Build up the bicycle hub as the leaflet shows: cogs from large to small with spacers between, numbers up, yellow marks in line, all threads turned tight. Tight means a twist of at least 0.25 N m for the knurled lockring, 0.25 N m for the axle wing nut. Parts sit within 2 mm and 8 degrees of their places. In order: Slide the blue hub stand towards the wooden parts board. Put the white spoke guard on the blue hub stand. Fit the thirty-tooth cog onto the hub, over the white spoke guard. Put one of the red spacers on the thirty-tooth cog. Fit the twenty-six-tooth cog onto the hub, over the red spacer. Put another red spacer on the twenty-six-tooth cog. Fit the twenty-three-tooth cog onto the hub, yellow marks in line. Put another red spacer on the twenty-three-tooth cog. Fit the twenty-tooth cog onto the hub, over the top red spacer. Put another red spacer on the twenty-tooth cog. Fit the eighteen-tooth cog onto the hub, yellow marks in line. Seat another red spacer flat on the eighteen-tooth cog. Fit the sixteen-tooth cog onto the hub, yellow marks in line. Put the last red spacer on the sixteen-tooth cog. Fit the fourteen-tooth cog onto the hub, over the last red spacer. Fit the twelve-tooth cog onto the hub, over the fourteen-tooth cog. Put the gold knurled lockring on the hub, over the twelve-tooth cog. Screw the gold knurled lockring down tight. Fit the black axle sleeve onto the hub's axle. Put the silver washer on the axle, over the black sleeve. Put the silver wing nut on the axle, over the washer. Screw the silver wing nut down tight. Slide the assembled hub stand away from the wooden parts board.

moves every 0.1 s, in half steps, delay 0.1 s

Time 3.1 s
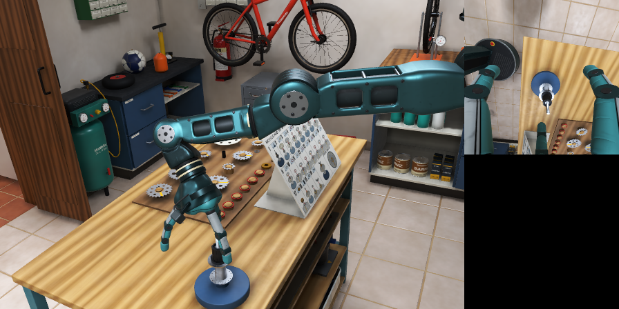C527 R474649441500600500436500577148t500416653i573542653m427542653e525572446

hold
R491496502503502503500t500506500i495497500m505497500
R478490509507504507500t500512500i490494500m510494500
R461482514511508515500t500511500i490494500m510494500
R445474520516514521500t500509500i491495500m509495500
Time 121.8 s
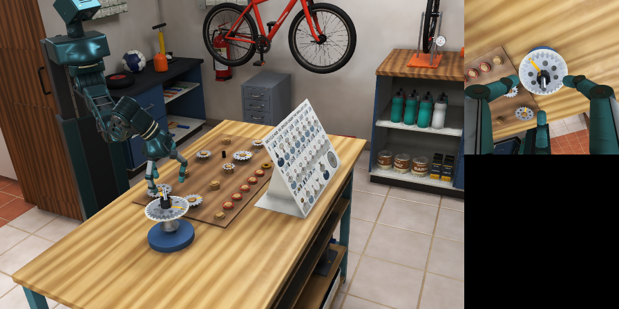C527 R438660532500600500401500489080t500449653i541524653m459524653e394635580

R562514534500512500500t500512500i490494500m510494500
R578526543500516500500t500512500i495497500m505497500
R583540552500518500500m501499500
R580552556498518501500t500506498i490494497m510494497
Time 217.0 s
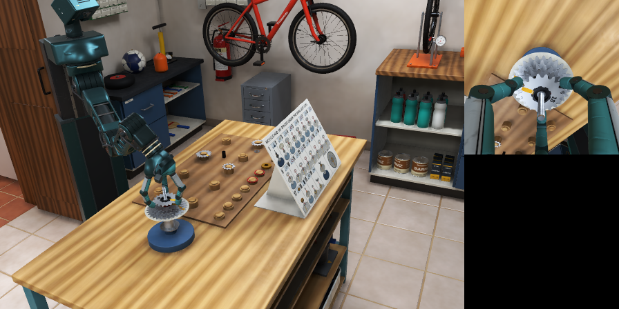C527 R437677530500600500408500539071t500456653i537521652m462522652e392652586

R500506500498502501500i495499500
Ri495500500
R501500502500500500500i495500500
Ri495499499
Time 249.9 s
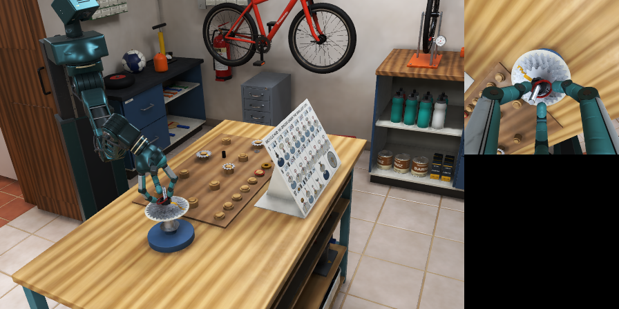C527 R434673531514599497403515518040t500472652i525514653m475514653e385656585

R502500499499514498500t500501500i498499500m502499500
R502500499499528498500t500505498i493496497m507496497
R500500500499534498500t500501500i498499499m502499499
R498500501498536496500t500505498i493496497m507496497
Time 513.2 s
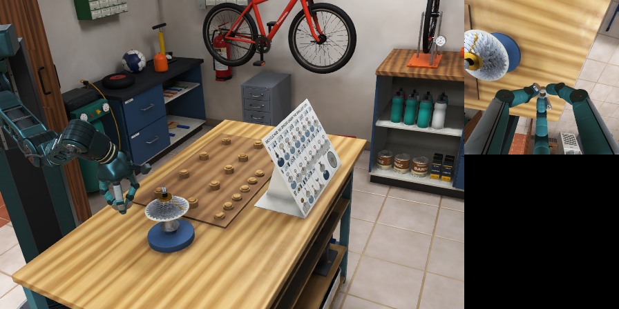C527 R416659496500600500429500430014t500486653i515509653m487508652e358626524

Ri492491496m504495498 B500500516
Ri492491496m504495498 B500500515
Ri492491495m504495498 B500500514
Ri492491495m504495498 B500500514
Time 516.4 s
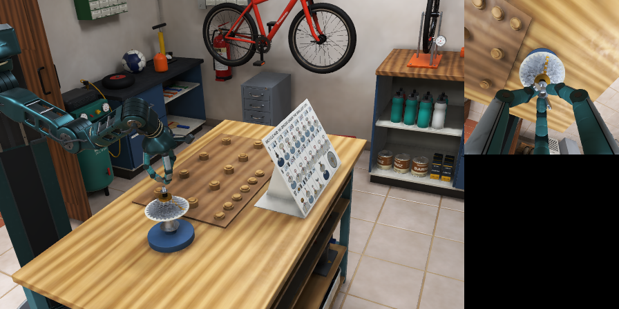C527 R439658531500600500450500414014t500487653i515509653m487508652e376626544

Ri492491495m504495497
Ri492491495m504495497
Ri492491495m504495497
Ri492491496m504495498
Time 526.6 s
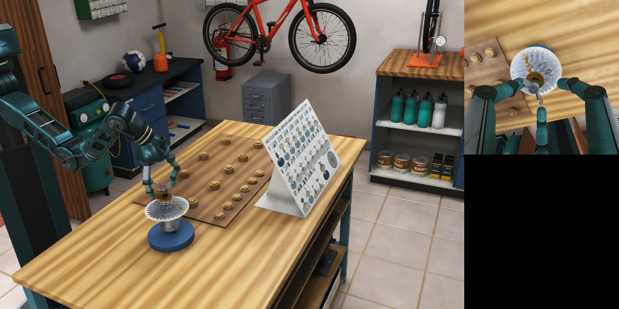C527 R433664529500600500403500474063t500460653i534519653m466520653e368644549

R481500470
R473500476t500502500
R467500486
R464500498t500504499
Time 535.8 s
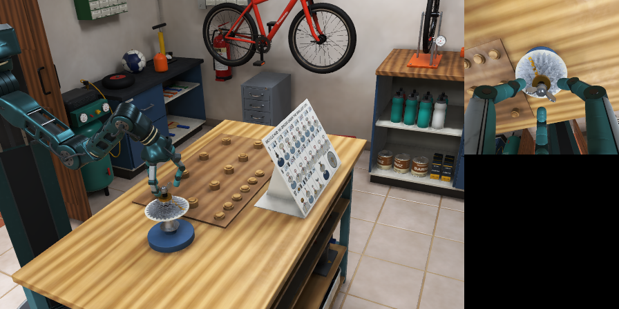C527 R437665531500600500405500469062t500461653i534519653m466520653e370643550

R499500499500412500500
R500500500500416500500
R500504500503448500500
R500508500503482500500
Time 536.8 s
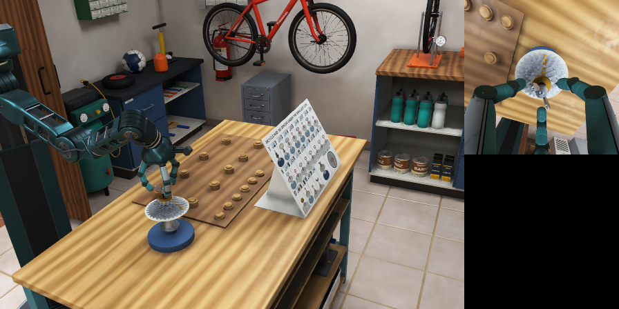C527 R437666530500600500441500419062t500461653i534520653m466520653e373634545

Rt500506500i495497500
R500500500500504500500t500506500i495497500m505497500
R500500500500504500500t500506500i495497500m505497500
R500500500500504500500t500506500i495497500
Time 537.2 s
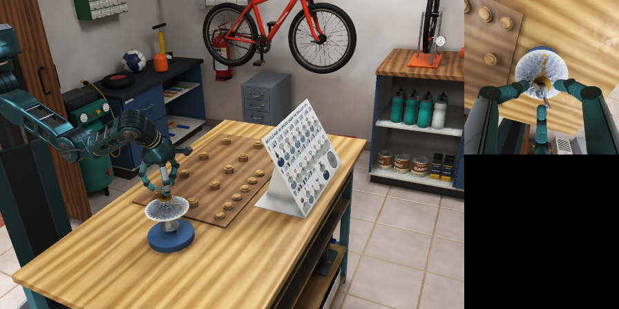C527 R437666530500600500439500421050t500467653i529517653m470517653e372634545

R500500500500504500500t500506500i495497500m505497500
R500500500500504500500t500506500i495497500m505497500
R500500500500504500500t500506500i495497500
R500500500500504500500t500506500i495497500m505497500
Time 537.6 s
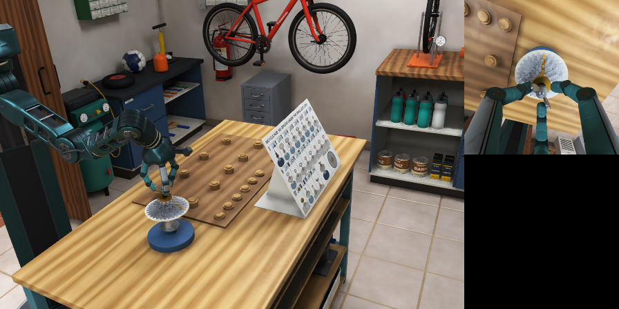C527 R437666530500600500436500423035t500476653i522513653m477513653e372635545

R500500500500504500500t500506500i495497500m505497500
R499500499500504500500t500506500i495497500m505497500
R499500499500504500500t500507499i494497499m505497499
R500500497500508500500t500508499i494497500m505497500
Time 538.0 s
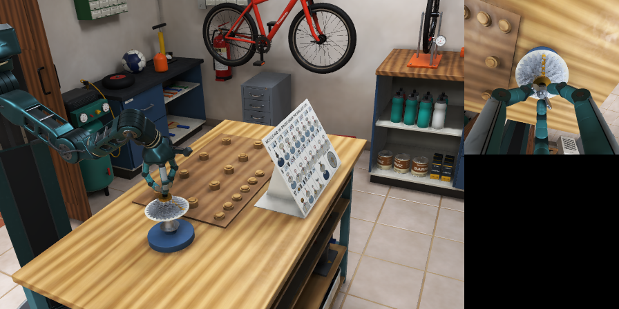C527 R437666531500600500434500425023t500481654i517510653m482510653e372635546

R500500497500522500500i499499499m504497500
R498500496500536500500m504498500
R500500497500544500500t500509496i491495496m506496497
R500500497500546500500t500517491i480488489m516491490
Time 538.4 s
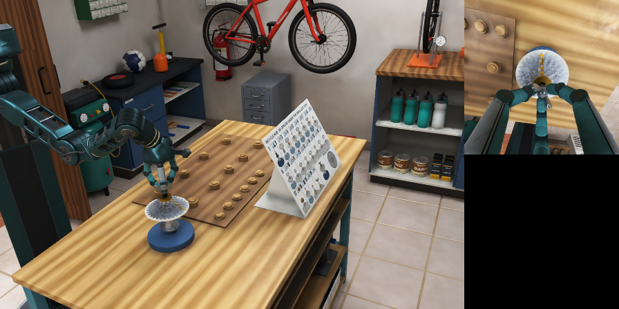C527 R437666531500600500424500435017t500484654i516509653m486508653e371638547

R498500496500546500500t500523486i472484481m524486482
R498500496499546499500i473484482m523487484
R501498496497546500500t500521488m521488485
R500498494499546501500t500522487i472484480m522487484
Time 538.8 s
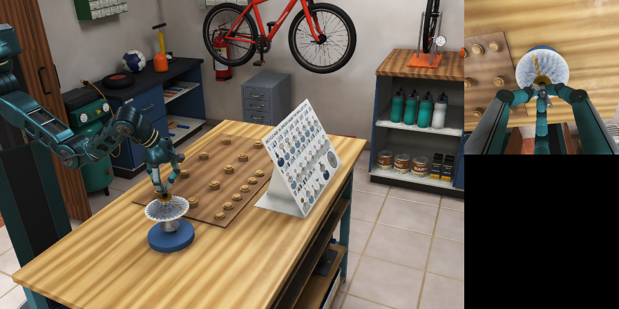C527 R437667531500600501407501464012t500486653i514508653m489507651e369643549

R500498494500546500500i471483480
R500498494500548500500
R497498495499548499500
R497498495499544499500
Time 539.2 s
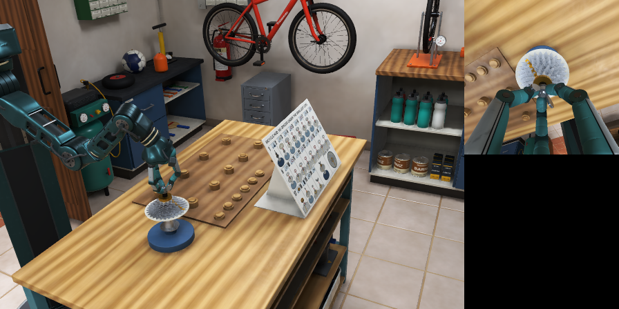C527 R437667531500600501400500497012t500487653i514508653m489506651e369645553

R498498493499528501500
hold
Rt500522487i470482478m519489487
hold
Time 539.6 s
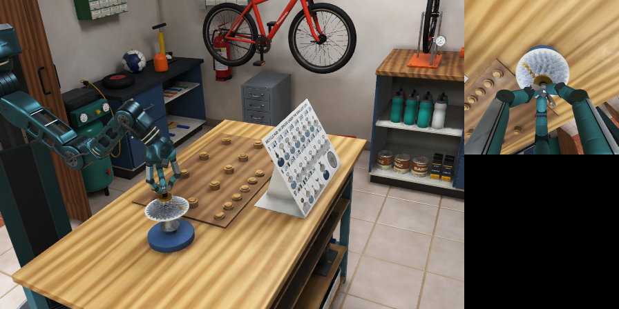C527 R437666531500600500401500517011t500487652i515509654m491505649e370646555

Rt500517491i476486485m514492492
R495498493499500499500t500506497i491495496m505497497
R495498493499498499500t500499500i500500501m499500500
R495496490500496500500t500499500i501500500
R495490490t500498500i501501500m499501500
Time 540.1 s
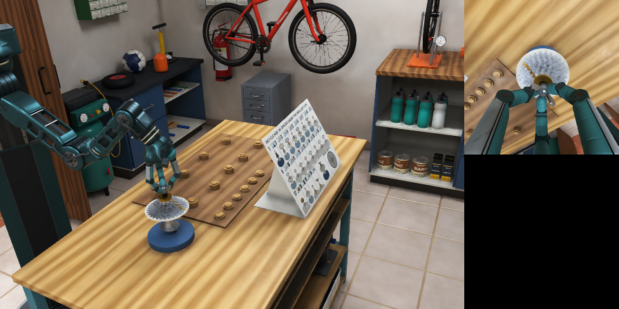C527 R437666532500600500401500516013t500486653i517510654m490506650e369646555

R497476492500498500500t500498499i501501499m498501500
R498462490499496499500t500495499i504502499m495503500
R498466493499492499500t500490499i507504499m489506502
R498478493500490500500t500490498i505503499
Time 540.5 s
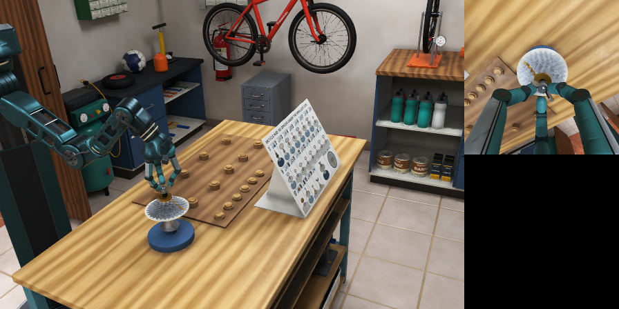C527 R437663531500600500401500512020t500480653i518510654m488507650e371644554

R498490496t500491499
Rt500498500
R500500503t500502501m498501501
hold
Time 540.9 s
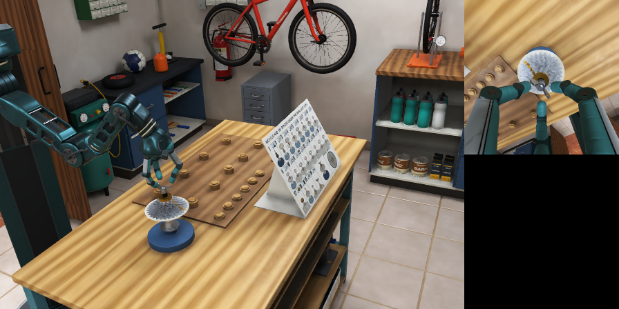C527 R437660530500600500400500508037t500470652i523513653m479512652e371642552

Rt500502500
hold
R500500500500480500500
R500500500500446500500
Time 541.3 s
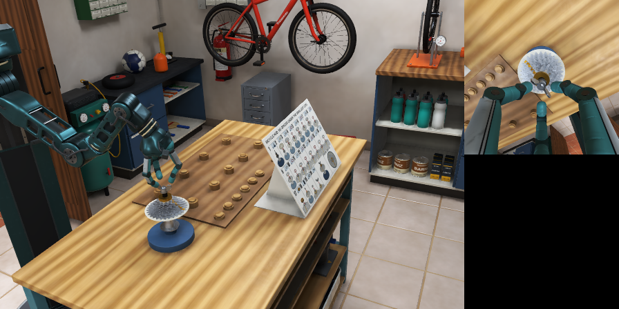C527 R437660530500600500400500508036t500473652i523513653m478513653e371642553

R501500499500424500500
R501500499500416500500
R499498499500414500500
R500498500501414499500
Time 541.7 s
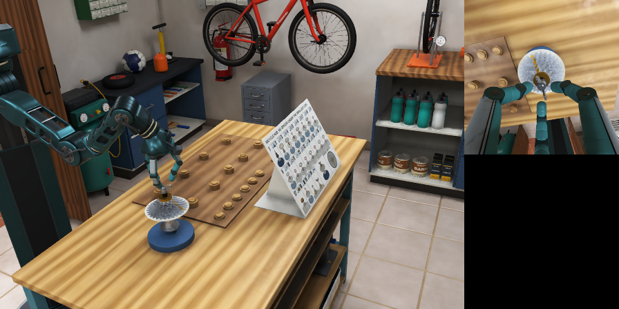C527 R437660530499600500409499460036t500474652i523513653m477513653e372638548

R500500500501414499500
R501500499500416500500
R501506499500434500500
R500518500501468501500
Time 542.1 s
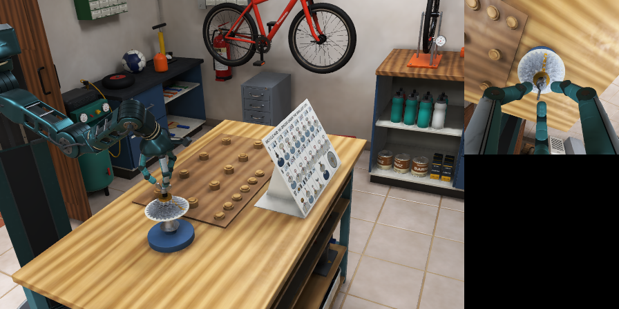C527 R437660530500600499451499413036t500474652i523513653m477513653e375628544

R499526501
R500528500
R500524500
R500514500
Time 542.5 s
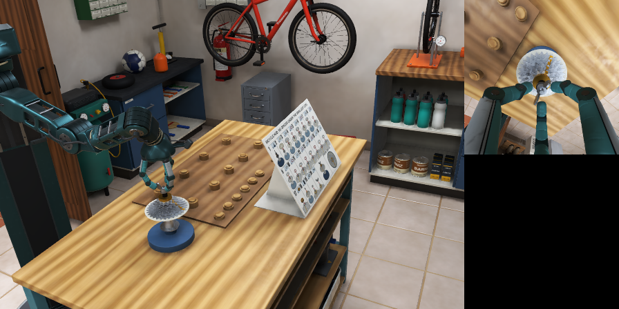C527 R437665531499600500464500407036t500474652i523513653m477513653e375627544

R500506500
R500502500
hold
hold
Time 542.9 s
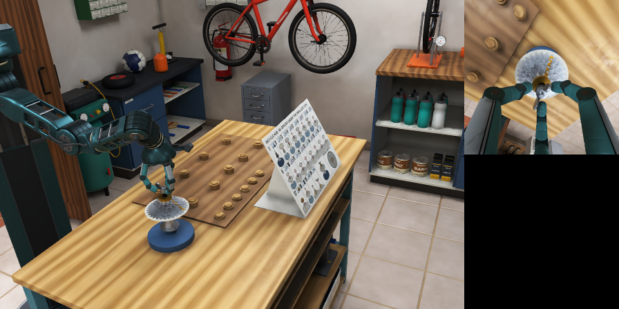C527 R437667530499600500464500407036t500474652i523513653m477513653e375628544

R500500500501502499500t500505500i495497500m505497500
hold
R499500499500504500500t500505500i495497500
Rt500505500i495497500m505497500
R500500500500504500500t500505500i495497500m505497500
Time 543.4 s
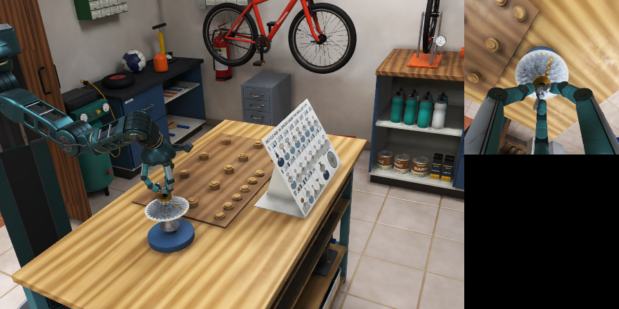C527 R437667530500600500463500407026t500478652i519511653m482511653e375628544

R500500500500508500500t500505500i495497500m505497500
R500500500500522500500t500505500i495497499m505497499
R500500500500538500500t500500499i494497499m506496499
R501500501500544500500t500505498i494496497m508496496
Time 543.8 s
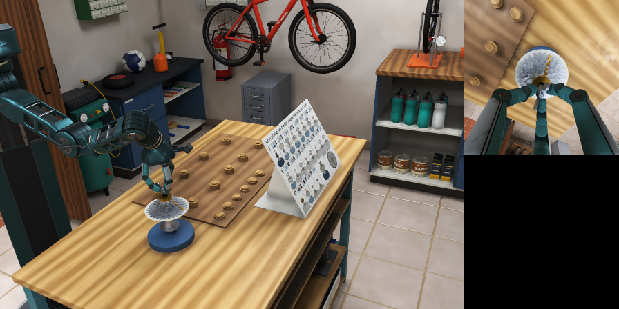C527 R437667530500600500455500411018t500483653i514508653m485509654e374630544

R502500504500544500500t500515493i484491490m519489489
R503500505499546499500t500525487i476486482m528483479
R503500505499544499500t500528484i475485480m531482476
R505498507500528500500i477486483m527483479
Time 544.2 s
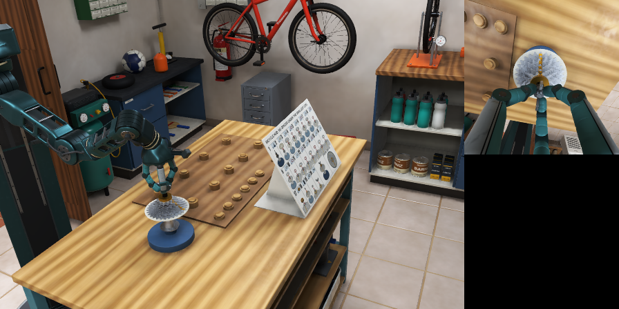C527 R436667529500600500428500430012t500481653i509505651m488507652e371637546

Rt500527484i478487483m525484480
Ri479487484m525484481
Ri479486484m524484481
R505498507500506500500i479486484m524483481
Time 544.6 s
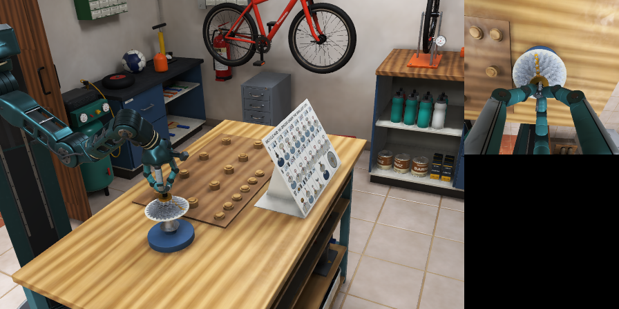C527 R436667529500600500421500439011t500481653i508505650m489506651e371639547

R505498507500526500500i479486484m524483481
R506498508499542499500i480486484m524483481
R506498508499532499500i480485484m523482481
Rt500528484i480485485m523482481
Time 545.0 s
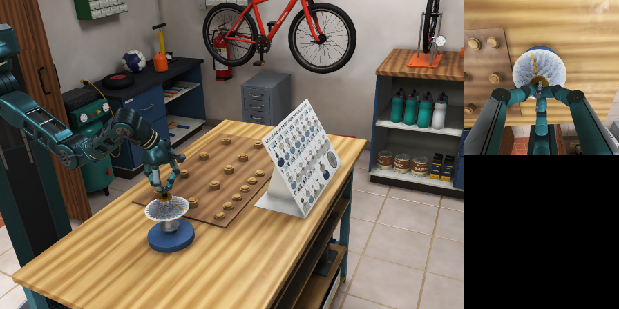C527 R436667530500600500411500455011t500481653i508505650m489506651e370641548

Ri481485485m523482481
Ri481485485m522481481
R507498507500506500500i481485484m522481481
R507498507500516500500i482484485m522481481
R507498507500526500500i482484485m522480481
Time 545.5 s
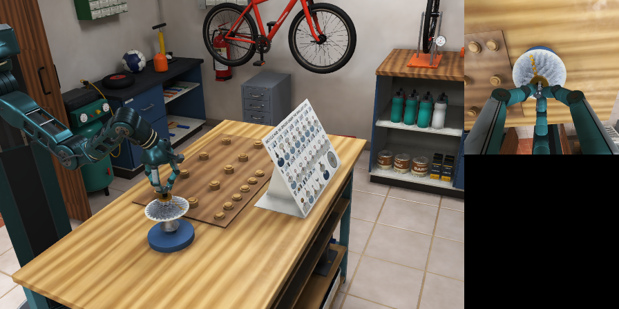C527 R436667530500600500410500457011t500481653i508505650m489506651e369642549

R507498507500522500500t500529483i483484485m522480481
Ri483484486m521480482
Ri483484486m521480482
Ri484484487m521480482
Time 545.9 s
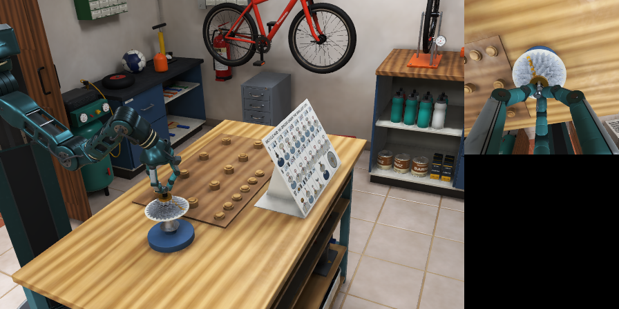C527 R436667530500600500405500468011t500481653i508505650m489506651e369643549

Rt500523488i487489491m516484487
R507498507500502500500t500508496i496496497m506494496
R507498507500498500500t500499500i501500500m499500500
R509496508t500499500
R509496508500498500500t500499500i502501500m499501500
R509494508t500499500i502501500m498501500
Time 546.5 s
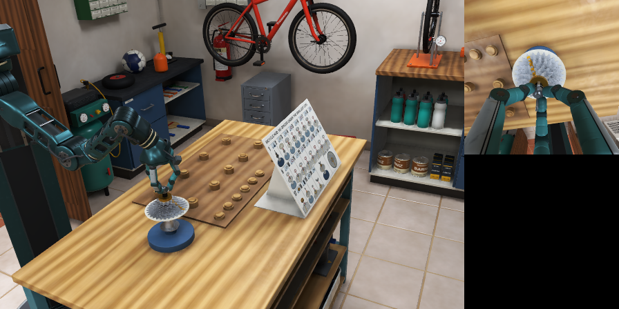C527 R436667529500600500406500466014t500478654i509505651m488507652e369643549

R508492509t500495499i507504500m494504499
R506486511t500490499i513508501m487507499
R505476510t500486499i517510501m481511499
R503466511t500484499i519511501m475514499
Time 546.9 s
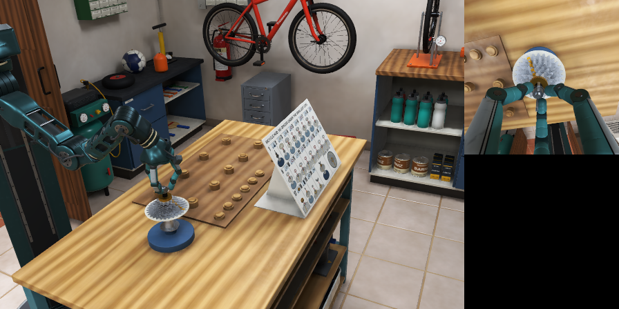C527 R436666529500600500406500466026t500473653i515509651m483510651e370642549

R503462511t500490500i514508501m477513499
R503464505t500496500m486508499
R500472500m500500501
R500480497500500500500m506496502
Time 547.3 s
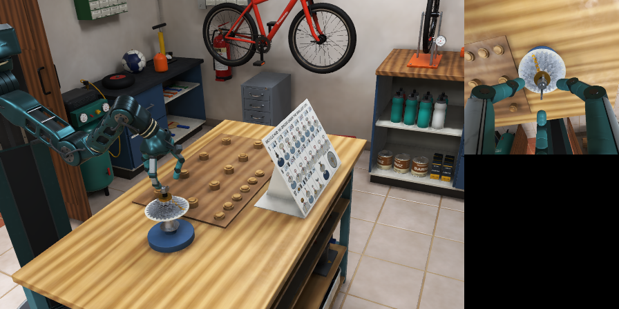C527 R437659531500600500406500465069t500459652i533519652m458524651e372639549

R498488496m507496502
R499494499m505497501
hold
hold
